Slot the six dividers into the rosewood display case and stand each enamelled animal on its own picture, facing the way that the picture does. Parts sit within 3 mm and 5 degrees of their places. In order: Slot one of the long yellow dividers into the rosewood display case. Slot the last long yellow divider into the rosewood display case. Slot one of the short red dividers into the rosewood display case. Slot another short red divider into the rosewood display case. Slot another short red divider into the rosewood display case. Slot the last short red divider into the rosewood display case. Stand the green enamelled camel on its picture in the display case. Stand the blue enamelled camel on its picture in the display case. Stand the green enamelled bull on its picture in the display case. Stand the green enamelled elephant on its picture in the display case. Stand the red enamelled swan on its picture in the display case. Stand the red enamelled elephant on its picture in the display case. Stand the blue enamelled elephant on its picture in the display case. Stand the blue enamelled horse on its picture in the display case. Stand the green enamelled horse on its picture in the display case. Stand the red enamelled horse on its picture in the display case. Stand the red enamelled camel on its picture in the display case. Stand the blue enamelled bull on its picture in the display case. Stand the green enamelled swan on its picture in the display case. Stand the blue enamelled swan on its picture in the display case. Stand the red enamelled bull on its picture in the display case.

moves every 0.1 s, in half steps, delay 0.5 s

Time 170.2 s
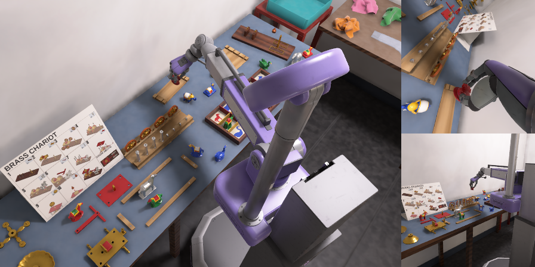C555 R495805546485596524413498451023t515527622i524564623m506567623r492530572l484530563e537756528

R623502580503556500500
R621502578501556498500
R619502577501554498500
R615502576501552498500
R612502574501550498500
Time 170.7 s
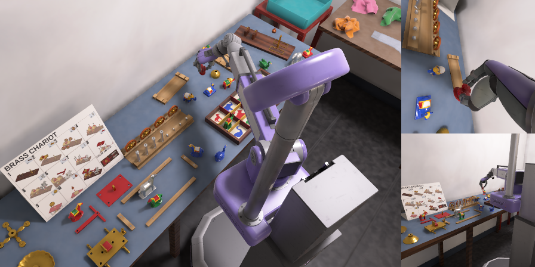C555 R526806566497596527400498497024t515527622i524564623m506567623r492530572l484530563e562757532

R597502563501544498500
R580502553501538498500
R562500540501530498500
R543500529501520498500
R524498518502512497500
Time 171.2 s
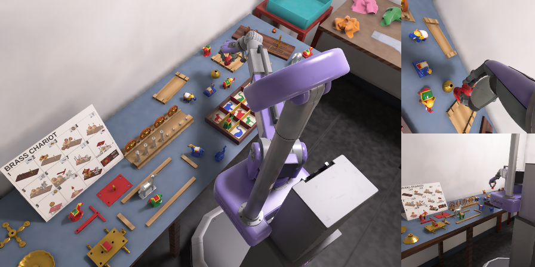C555 R557807585510596525410498543024t515527622i524564623m506567623r492530572l484530563e581758540

R511498508
hold
hold
hold
hold
